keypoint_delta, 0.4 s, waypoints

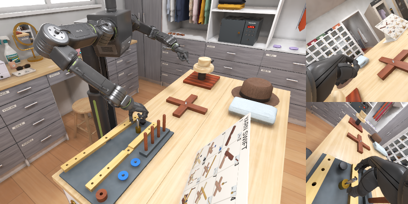R -80 540 698, 0 100 0, 84 0 54, 48, tips 13 9 104, 20 69 105, 5 69 105, -8 34 55, -18 32 50. L 202 438 1174, 20 90 -39, -65 42 64, 0, tips 28 -66 79, 24 -89 104, 4 -33 54, -8 -32 49, -18 -32 46. Base. Camera 629, -1 54 84, 100 1 0

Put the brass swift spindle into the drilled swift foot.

R500550500506500503494500495t500505500i500496500m500496500r500500500l500500499 L500500500t500500500i500497498m500500500r500500500l500500500 B500500500
